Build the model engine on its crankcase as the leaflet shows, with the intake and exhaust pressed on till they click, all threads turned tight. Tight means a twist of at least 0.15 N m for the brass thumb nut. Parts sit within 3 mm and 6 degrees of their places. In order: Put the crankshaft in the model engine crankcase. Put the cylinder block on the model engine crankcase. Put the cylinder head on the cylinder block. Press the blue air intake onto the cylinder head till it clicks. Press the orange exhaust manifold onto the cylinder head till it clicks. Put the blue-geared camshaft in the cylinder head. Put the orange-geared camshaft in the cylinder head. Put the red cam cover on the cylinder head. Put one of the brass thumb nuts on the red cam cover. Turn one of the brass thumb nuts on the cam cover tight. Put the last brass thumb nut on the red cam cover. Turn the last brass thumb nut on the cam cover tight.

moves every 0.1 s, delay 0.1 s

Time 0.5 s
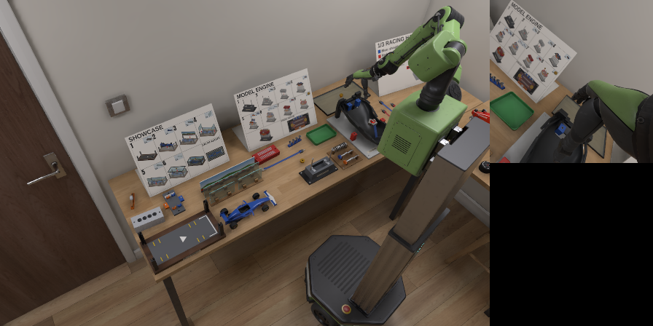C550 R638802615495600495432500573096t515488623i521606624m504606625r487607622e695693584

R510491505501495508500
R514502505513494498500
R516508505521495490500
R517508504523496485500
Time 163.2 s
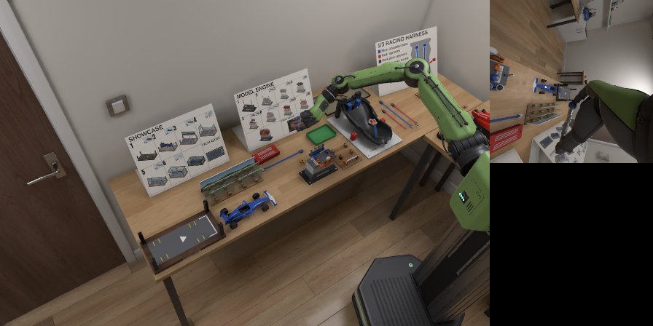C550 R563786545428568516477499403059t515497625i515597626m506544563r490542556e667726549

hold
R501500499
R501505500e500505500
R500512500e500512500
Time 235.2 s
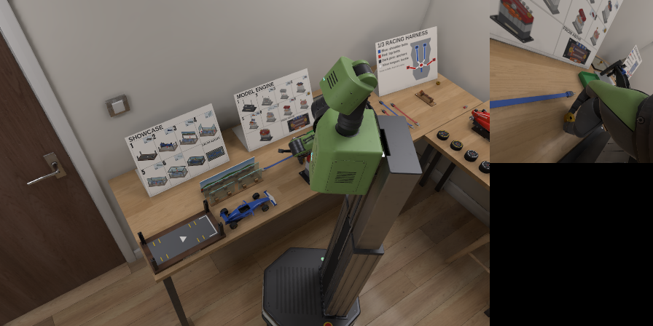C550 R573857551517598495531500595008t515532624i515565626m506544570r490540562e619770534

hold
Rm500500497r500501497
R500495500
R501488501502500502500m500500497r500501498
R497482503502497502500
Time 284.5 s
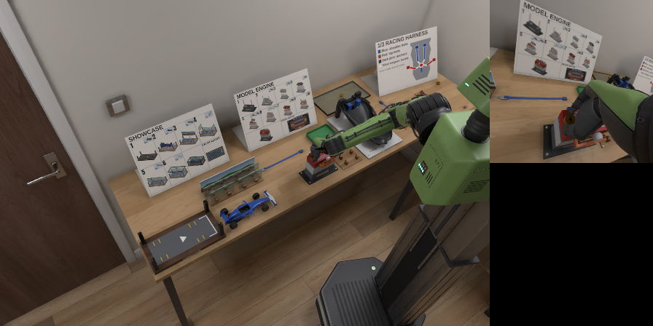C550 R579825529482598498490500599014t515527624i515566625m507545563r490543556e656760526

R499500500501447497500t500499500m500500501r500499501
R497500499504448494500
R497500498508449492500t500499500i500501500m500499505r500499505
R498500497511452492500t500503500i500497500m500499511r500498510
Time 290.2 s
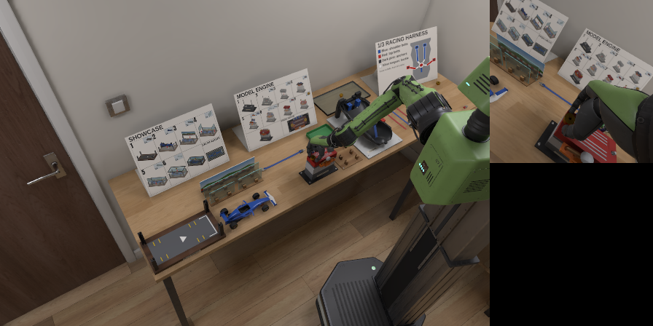C550 R579825529490599491429500571016t516525624i515569626m507544563r490543556e658737542

R499499498510465495500t499506499i500495499
R499500499507480498500t501517495i502484495m500501504r500499504
R500500500501497500500t502527490i504474490m500500497r500500497
R500500501495512502500t501520494i503482494m500500497r500500497
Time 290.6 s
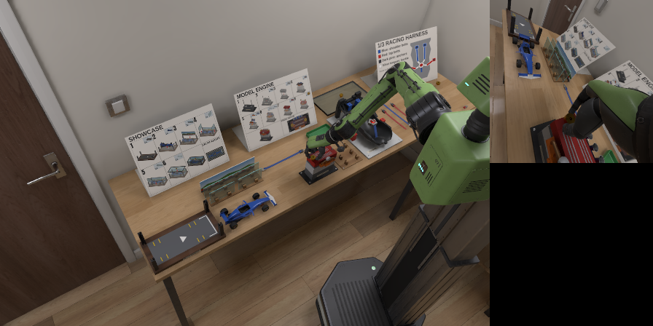C550 R579825528501600502404500526010t516529624i515565625m507543573r490540565e653728546

R500500502491530504500t501520494i503481494m500500497r500500497
R502499503488544507500t501521493i503481493m500500497r500500497
R503500502490550508500t502519493i502484494m500500497
R502500501494551507500t502516495i502486495m500500497r500501497
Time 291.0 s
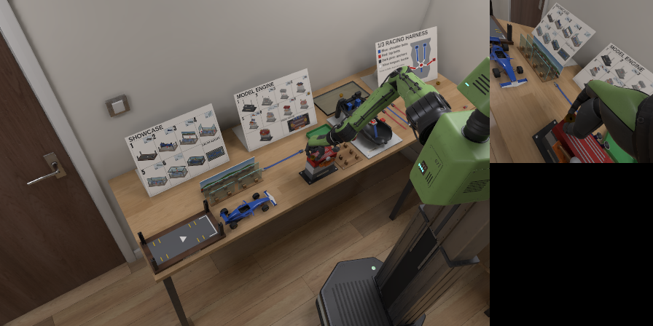C550 R579825528494599492420500560008t515530624i516563625m507543569r490540561e656733544

R502499500498552504500t501513496i501489496m500500497r500501497
R501499499500552500500t502512497i501490497m500500497
R500499499500553498500t503508498i500494498r500501498
R500500499500550499500t503507499i500495499m500501498
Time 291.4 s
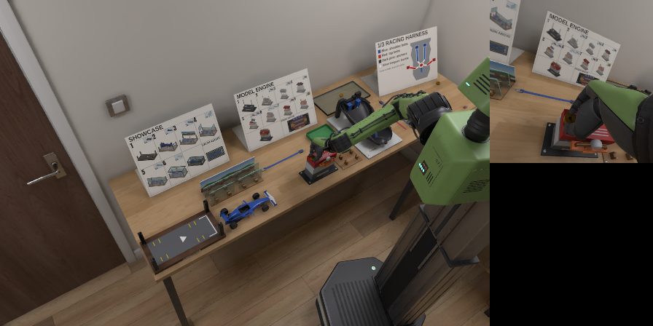C550 R579825529481598497485500599008t514530624i516563625m507543565r490541557e659756529

R501499498501537500500t504508498i500494498r500502499
R501499499501521501500t503506499r500501500
R502499501500503500500t501501499i501497499m500500501r500500501
R502499502500488498500t500498500i501499500m500499501
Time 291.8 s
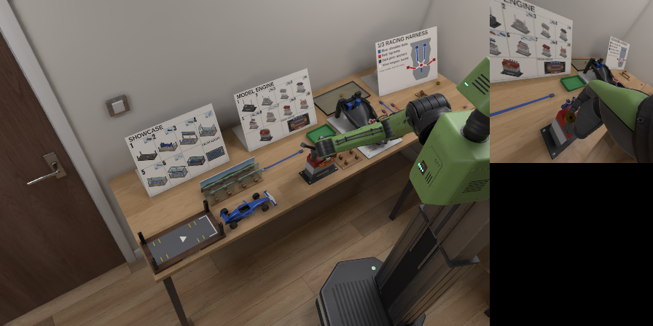C550 R579825528482598507540501592009t513531624i515565625m507544563r490543556e649768518

R501499502500473498500t500497500i500501500r500499500
R501499502500462499500t500497500i500502500
R501500502500458501500
R501501502500457502500
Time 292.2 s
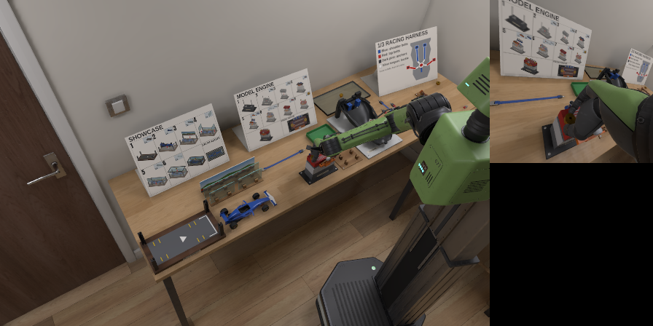C550 R579825529483598501506500600012t513528624i516566625m507543564r490542556e655762524

R500500501500457500500
R499500500501457498500t500499500m500500502r500499502
R498500499503457496500
R498500499505460495500t502503501i499498501m499500510r500498510
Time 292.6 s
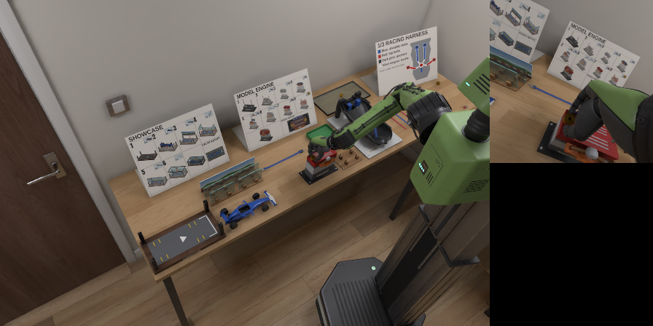C550 R579825529486599491446500584014t513526624i516567625m507543564r490542556e659742539

R499500499505470495500i499497501
R500500499503482497500t501501500i499499500
R500499500500497500500t501507498i501493498m500501501r500501501
R500500500497512502500t500502499i500497499m500501501r500501500
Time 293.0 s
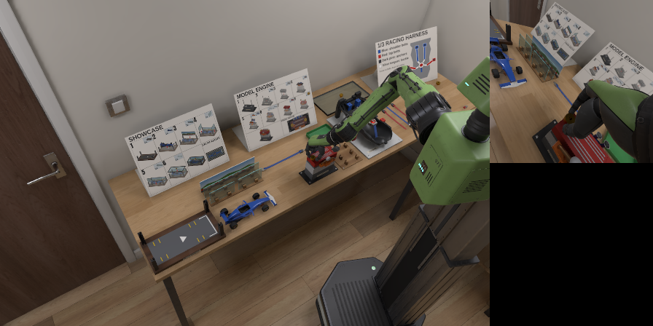C550 R579825528496600493414500551011t515528625i515566626m506543574r490540566e655731545

R501500500495526504500t500501500
R502499500495536505500t501507498i501493498m500500499r500500499
R502499500497541505500t502515496i502486496m500500497r500500497
R501500499498542503500t503517495i503483495
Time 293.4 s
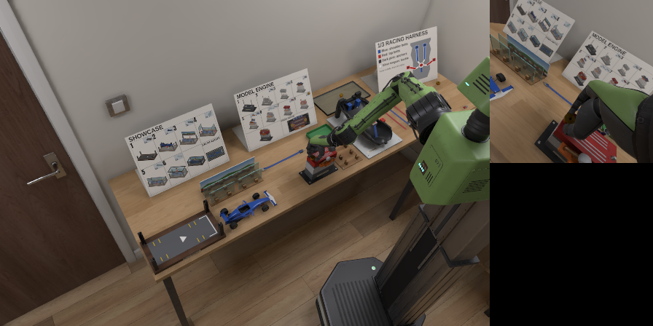C550 R579825529488599490436500577010t514529624i515564625m506544574r490541566e658738541

R500500498500542500500i502484495m500500497r500500497
R499499498500543498500t506515496i502486495m500500497r500500497
R499499499500543499500t507513497i501487496m500500497
R500500499500541500500t507511498i500489497m500500497r500500497
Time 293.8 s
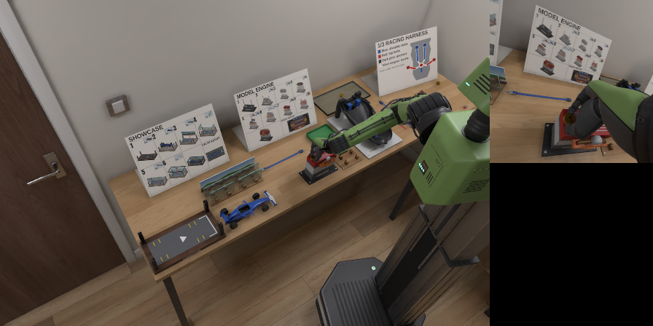C550 R579825529482598499495500600008t511531623i516563625m506544570r490541562e657759527

R500499498501531501500t508510498i500491497m500500497
R501499499501520501500t508508498i500492497m500500497r500501497
R501500500501510501500t508505499i500493498m500500497
Rt507504500i500495499m500501498
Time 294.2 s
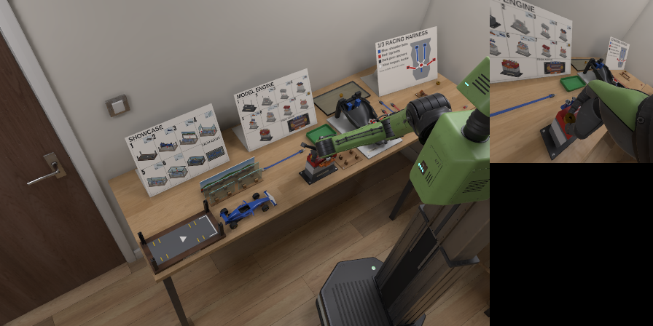C550 R579825528482598508541500591008t512531624i516564625m506544566r490541559e649768518

Rt507507498i500493498r500501499
Ri501492498m500501499
R498500501500499499500t504506499i501494499
R499500501500493499500t499502500i500498500
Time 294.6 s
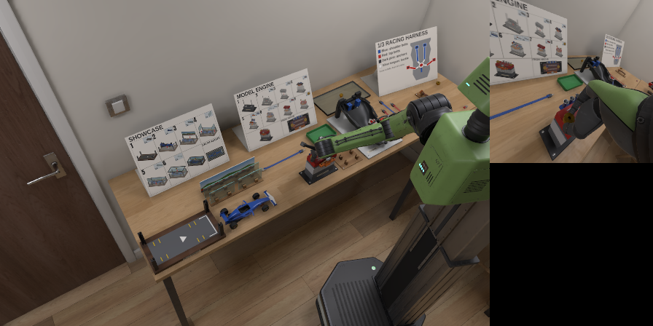C550 R579825528482598508543500590010t516530624i515564625m506545564r490542557e648769517

R499500501499484499500t498499500i500501500m500499501r500499501
R500500502499470499500t498498500i500502500
R500500502500457499500t498497500i500503500
R501500502500451500500t499497500i500503500
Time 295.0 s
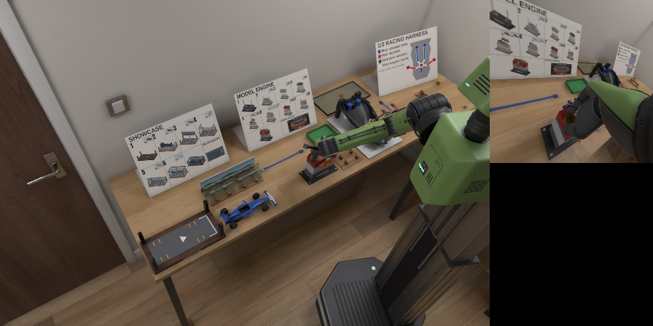C550 R579825529482598503520500598012t515528624i515566626m506544564r490542557e653764522

R501500501500452502500
R500500499499464501500
R499500498500477500500t500499500m500500502r500500502
R499500499500489499500m500499505r500499505
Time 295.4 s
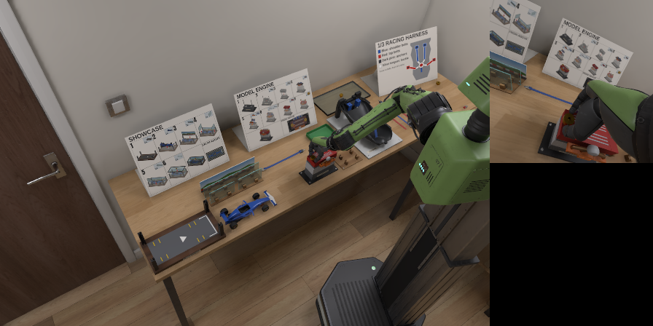C550 R579825529483598492456500590016t514525624i515569626m506544565r490541558e660746537

Rt501499500m500500503r500499506
R501500500m500500502r500499505
Rm500500502r500500503
Rr500500502
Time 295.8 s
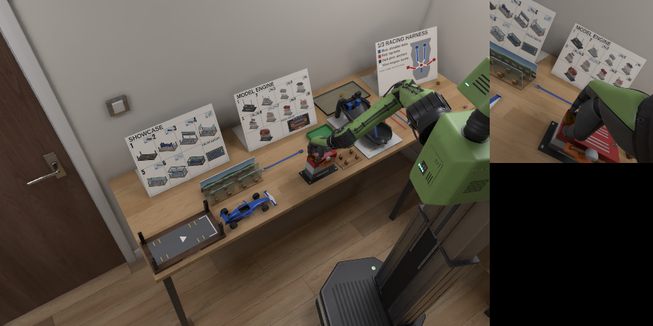C550 R579825528485598491447500585017t515524624i515569626m506544568r490540564e660742539

Rm500500502
Rm500500502r500500501
Rm500500502
Rm500500502
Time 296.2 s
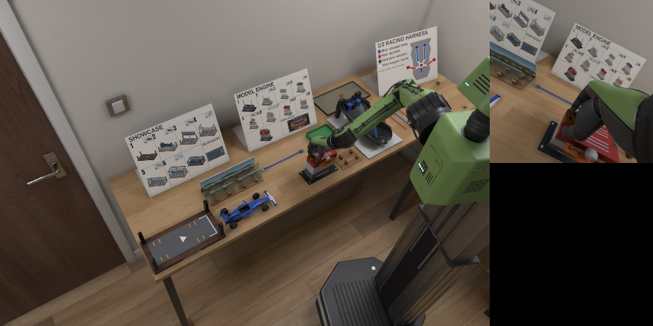C550 R579825529485598491447500585017t515524624i515569626m507543571r490540566e660742539

Rm500500502
R499500501t500504500i500495500m500501502
Rt500505500i500494500
R500500500500500500500t500505500i500494500
Rt500504500i500494500
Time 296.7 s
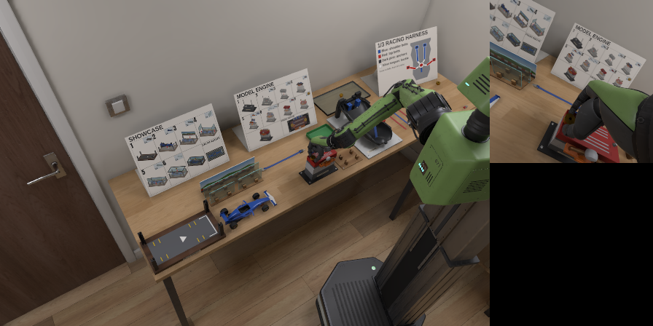C550 R579825529485598491447500585012t515528624i515565626m507544574r490540566e660742539

Rt500501499i500497499
Rt501514496i502484495m500500499r500500499
Rt503528489i506472487m500500497r500500497
Rt504536484i507464481
R500499499500501500500m500500497r500500497
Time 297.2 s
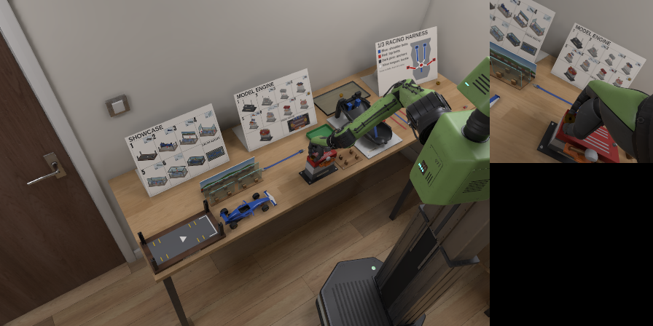C550 R579825529485598491447500585008t515530624i515562625m507544572r490540564e660742539

R500499499500505501500t504536484m500500497r500500497
R500499499499509501500m500500497
R500499499500510501500m500500497r500500497
R500499499500511500500
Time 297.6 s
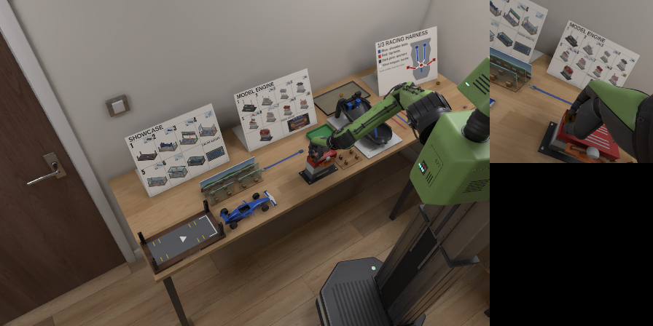C550 R579825529483598491456500590008t514530624i516561625m507544568r490540561e660745537

R500499499500511500500m500500497r500501497
R501499499500510500500
R501499499500506500500t509536484m500500497r500501498
R501499499500502500500
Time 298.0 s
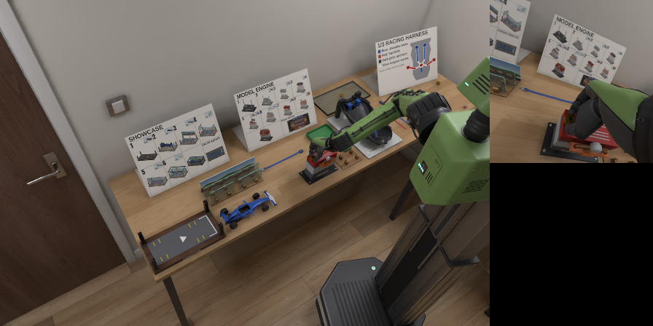C550 R579825529482598494469500595007t511531624i517561625m507544565r490541557e660750534

Rm500501498r500501499
hold
Rt508527490i504473488
Rt503510498i501490497m500499500
Rt500499500i500501500m500499501r500499500
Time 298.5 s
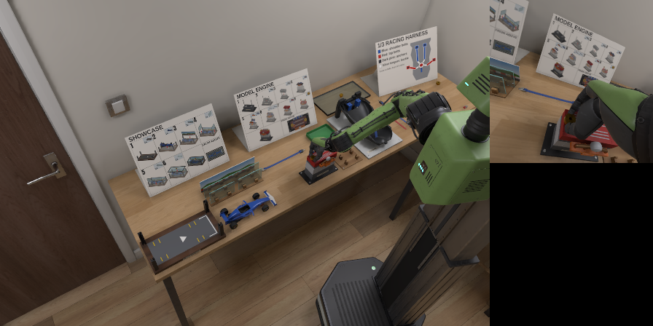C550 R579825529482598494470500595008t511530624i516562625m507545563r490542556e660751533

Rt500498500i501502500
R501500500t500497500i500503500
Rt500496500i500503500
R500500500t502495500i499505499m500499505r500499504
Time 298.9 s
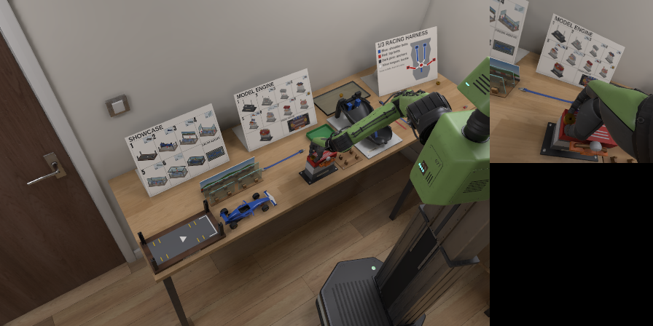C550 R579825529482598494470500595012t511528624i516565626m507544564r490541556e660751533

Rt503496500m500499507r500499505
Rt503498500i499502500m500499507r500500507
Rm499500505r500500506
R500500500500499500500
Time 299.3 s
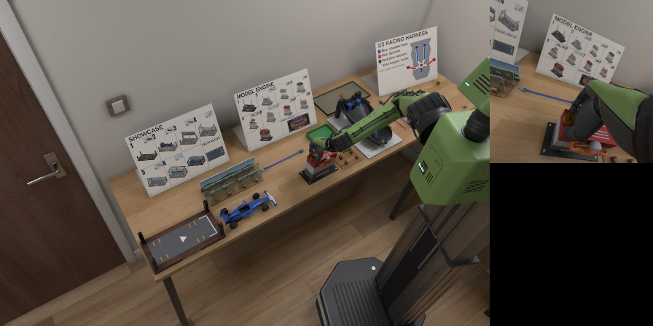C550 R579825529482598494470500595018t514524624i515570625m507543571r490541563e660751533

R500500500500493500500
R500500500500487500500m500501502r500500501
R500500500500484499500
R500500500501485499500
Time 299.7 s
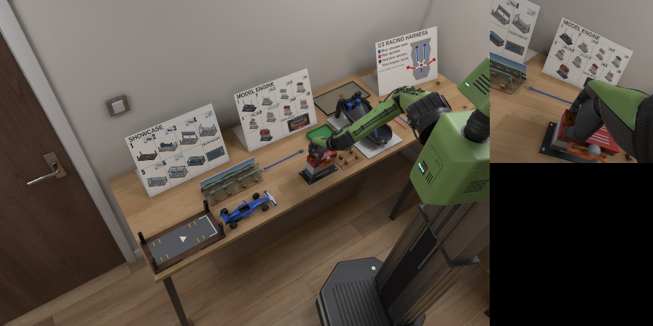C550 R579825529483598492458500591018t514523624i515570626m506543574r490540566e660747536

R500499500500490499500
hold
R499500500
hold
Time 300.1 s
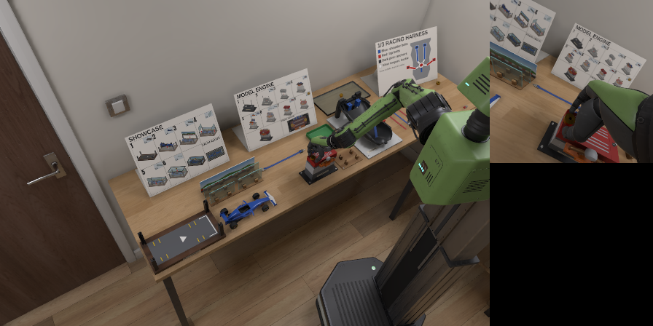C550 R579825529485598490447500585018t514523624i515570626m506544574r490540566e660742539

R500500500
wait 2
R500500500500500500500
Rt501503501i500495500
Rt501504501
Rt501504500i500494500
Rt500506500i500494500
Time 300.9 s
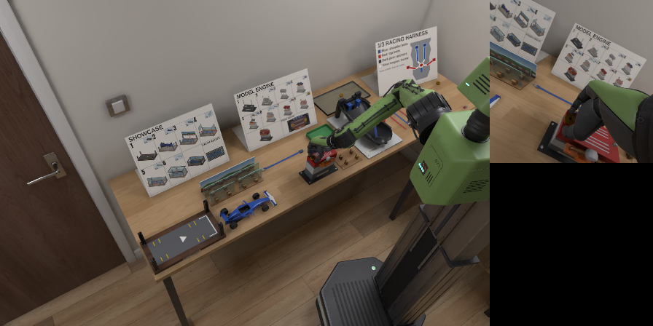C550 R579825529485598490447500585015t515525625i515566626m506544574r490540566e660742539

Rt500506500i500494500
Rt500501500i500498500
Rt501513496i502485495m500500498r500500499
R500500500t503527489i505472487m500500497r500500497
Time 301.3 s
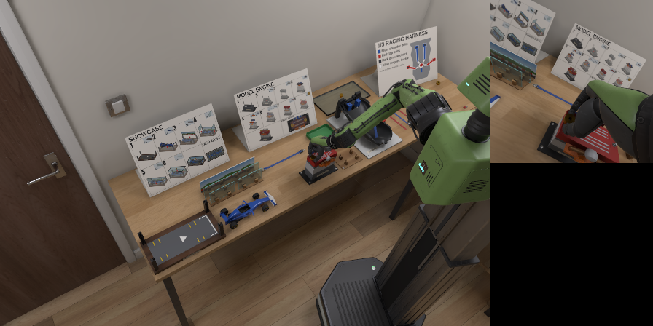C550 R579825529485598491447500585011t515528625i515564626m506544574r490540566e659742539

R500500500500501500500t504537483i507463480m500500497
R500499499500505501500t504536483i507465481m500500497r500500497
R500499498499509501500t504537483i506465481m500500497r500500497
R500499499499511501500m500500497
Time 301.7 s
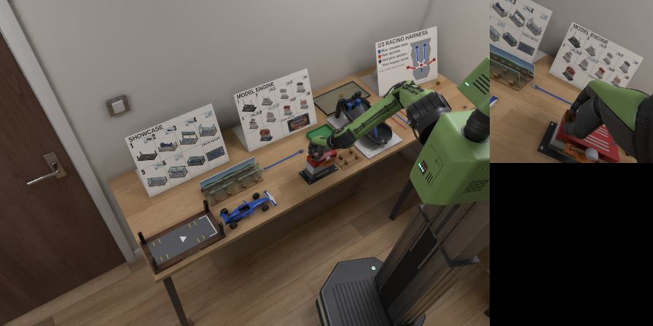C550 R579825529484598491452500588008t515530624i516561625m506544571r490540562e660743538

R501499499500511500500i507464481m500500497r500500497
R501499499500507500500
Rt508536483m500500497r500501497
hold
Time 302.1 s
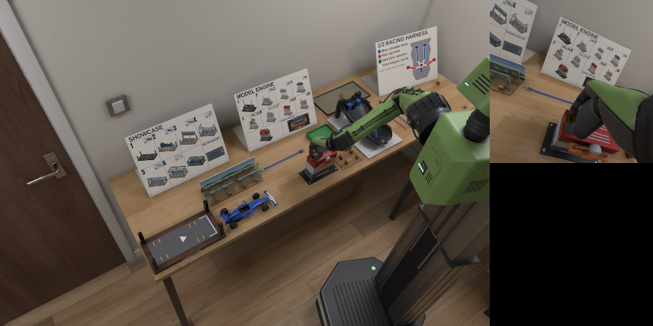C550 R579825529482598493463500593008t512530624i516561625m506544567r490541559e660748535

Rt509536483m500500497r500501498
hold
R501500500500504500500t509536483m500501497r500501499
R502500500500509499500
R502499499500511499500
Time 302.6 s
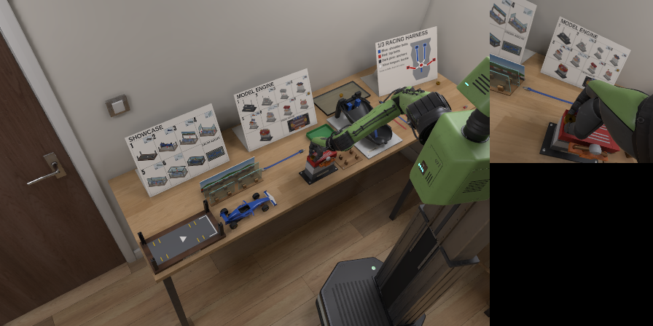C550 R579825529482598493465500594008t512530624i516561625m506545564r490542557e660749535

R502499499500510499500
R502499500500506500500
Rt512536483i507464481r500501499
hold
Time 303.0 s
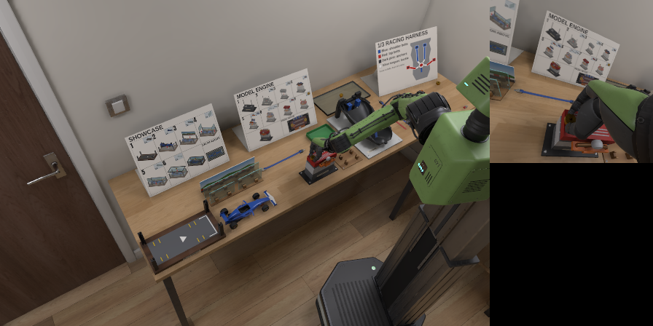C550 R579825529481598495477500597008t511531624i516561626m506545562r490542556e659753532

hold
Rt506519494i502481493
Rt499500500i500500501r500499501
Rt499499500i500501500
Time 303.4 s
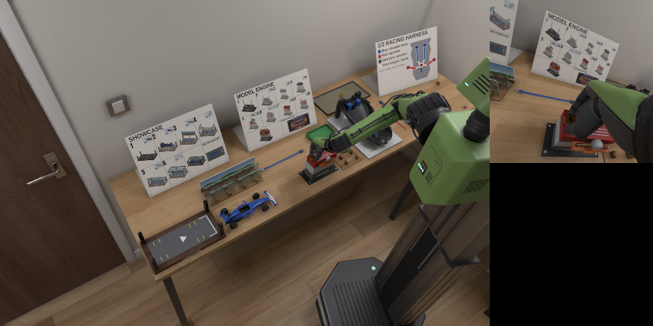C550 R579825529481598495477500597008t511530624i516562626m506545562r490543555e660753532

Rt500498500i501502500
Rt500497499i500503499
Rt501494499i500506499m500500502r500499502
R500500499t503495500m500499506r500499505
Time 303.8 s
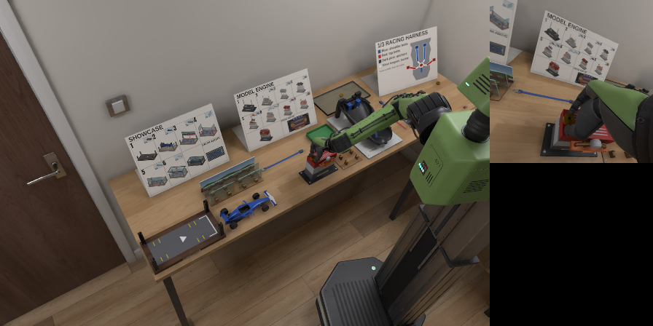C550 R580825529481598496478500597013t511528624i516565626m506545562r490542556e660753532

Rt503497501i499503500m500500507r500499505
R499500499500497500500t503500501m500500506r500499506
R499500500500490500500m500500505r500499505
R499500501500486500500m500500502
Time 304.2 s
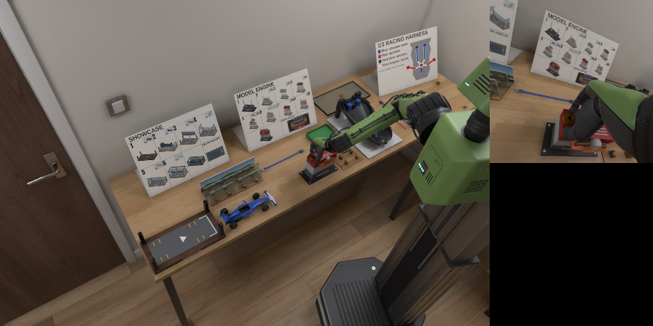C550 R579825529482598495476500597020t514523624i515570626m506545569r490541562e660753532

R499500500500486500500m500500502
R500500500500487500500m500500502
R500500500500486499500
R500500500501489499500
